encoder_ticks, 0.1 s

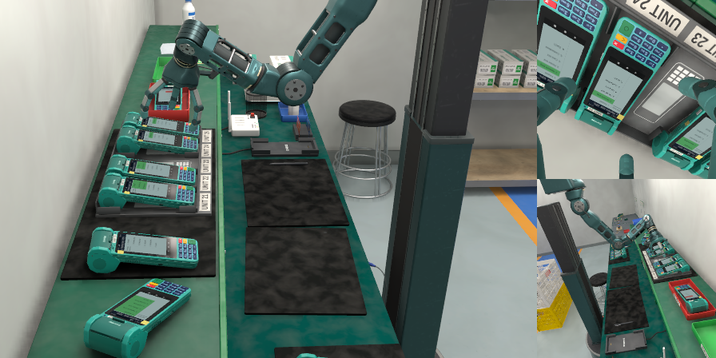R joints -4 26 98 -46 -106 -99, 560 -55 305, 28 -5 -96, 3 100 -5, 122, tips 0 -68 154, 60 35 152, -61 35 152. Torso joints 813. Base. Camera 459 1531 906, -9 -89 -44, -100 8 3
2004,2343,3162,1523,846,923,122,0,-68,154,60,35,152,-61,35,152,813,0,0,2048

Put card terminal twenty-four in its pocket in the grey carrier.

1983,2264,3353,1490,804,886,121,0,-68,153,60,35,152,-60,35,153,813,0,0,2048
